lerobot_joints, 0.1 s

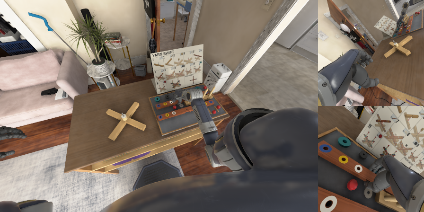R joints 70 19 -62 92 21 -60 -6, 514 -307 27, 6 0 -100, 100 0 6, 31, tips 15 22 124, 21 68 126, 4 69 125, -13 68 122, -28 67 109. L joints 97 64 -63 73 117 -94 -75, 382 472 244, 26 -31 -91, -58 70 -41, 56, tips 15 -11 125, 21 -82 126, 4 -82 125, -13 -83 122, -27 -84 109. Torso joints 672. Base. Head -19 56. Camera 100 -22 670, 53 -18 -83, -32 -95 0
{"right_j1.pos": 69.5, "right_j2.pos": 19.4, "right_j3.pos": -62.4, "right_j4.pos": 91.6, "right_j5.pos": 21.2, "right_j6.pos": -60.0, "right_j7.pos": -5.7, "right_grip.pos": 32, "right_thumb_x.pos": 15.2, "right_thumb_y.pos": 22.3, "right_thumb_z.pos": 124.3, "right_index_x.pos": 20.7, "right_index_y.pos": 68.0, "right_index_z.pos": 125.5, "right_middle_x.pos": 4.0, "right_middle_y.pos": 68.8, "right_middle_z.pos": 125.3, "right_ring_x.pos": -12.6, "right_ring_y.pos": 68.5, "right_ring_z.pos": 122.0, "right_little_x.pos": -27.5, "right_little_y.pos": 66.8, "right_little_z.pos": 109.1, "left_j1.pos": 97.3, "left_j2.pos": 63.7, "left_j3.pos": -62.8, "left_j4.pos": 72.5, "left_j5.pos": 116.8, "left_j6.pos": -93.8, "left_j7.pos": -75.3, "left_grip.pos": 59, "left_thumb_x.pos": 15.0, "left_thumb_y.pos": -11.0, "left_thumb_z.pos": 124.7, "left_index_x.pos": 21.1, "left_index_y.pos": -82.4, "left_index_z.pos": 125.7, "left_middle_x.pos": 4.2, "left_middle_y.pos": -82.1, "left_middle_z.pos": 125.2, "left_ring_x.pos": -12.6, "left_ring_y.pos": -82.8, "left_ring_z.pos": 121.8, "left_little_x.pos": -27.0, "left_little_y.pos": -84.3, "left_little_z.pos": 109.0, "t1.pos": 672.4, "forward.pos": 0.0, "left.pos": 0.0, "turn_left.pos": 0.0, "pan.pos": -18.8, "tilt.pos": 55.9}

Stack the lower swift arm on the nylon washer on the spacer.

{"right_j1.pos": 69.6, "right_j2.pos": 19.3, "right_j3.pos": -62.4, "right_j4.pos": 91.7, "right_j5.pos": 21.1, "right_j6.pos": -60.0, "right_j7.pos": -5.7, "right_grip.pos": 15, "right_thumb_x.pos": 18.3, "right_thumb_y.pos": 54.0, "right_thumb_z.pos": 114.0, "right_index_x.pos": 20.5, "right_index_y.pos": 51.3, "right_index_z.pos": 120.3, "right_middle_x.pos": 4.0, "right_middle_y.pos": 61.2, "right_middle_z.pos": 122.5, "right_ring_x.pos": -12.6, "right_ring_y.pos": 64.3, "right_ring_z.pos": 121.2, "right_little_x.pos": -27.4, "right_little_y.pos": 65.2, "right_little_z.pos": 109.1, "left_j1.pos": 97.3, "left_j2.pos": 63.7, "left_j3.pos": -62.8, "left_j4.pos": 72.5, "left_j5.pos": 116.8, "left_j6.pos": -93.8, "left_j7.pos": -75.3, "left_grip.pos": 59, "left_thumb_x.pos": 14.9, "left_thumb_y.pos": -11.1, "left_thumb_z.pos": 124.7, "left_index_x.pos": 21.1, "left_index_y.pos": -82.7, "left_index_z.pos": 125.6, "left_middle_x.pos": 4.3, "left_middle_y.pos": -82.1, "left_middle_z.pos": 125.2, "left_ring_x.pos": -12.6, "left_ring_y.pos": -83.0, "left_ring_z.pos": 121.8, "left_little_x.pos": -27.0, "left_little_y.pos": -84.5, "left_little_z.pos": 109.0, "t1.pos": 672.4, "forward.pos": 0.0, "left.pos": 0.1, "turn_left.pos": 0.0, "pan.pos": -18.7, "tilt.pos": 55.8}
